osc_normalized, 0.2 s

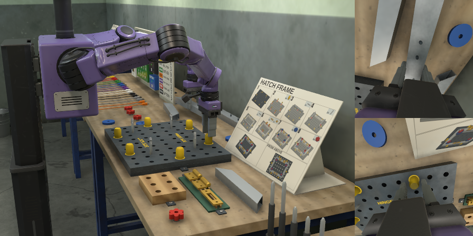R 532 -134 896, 0 0 -100, 4 -100 0, 40. L 635 322 877, 0 0 -100, 99 11 0, 40. Base. Camera -30 -1551 1384, 28 92 -27, 95 -30 -1

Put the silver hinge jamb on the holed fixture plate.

[-0.013, -0.097, 0.026, 0.000, -0.003, -0.100, 0.15, -0.090, -0.227, 0.204, 0.001, -0.001, 0.490, 0.36, 0.000, 0.000, 0.000]
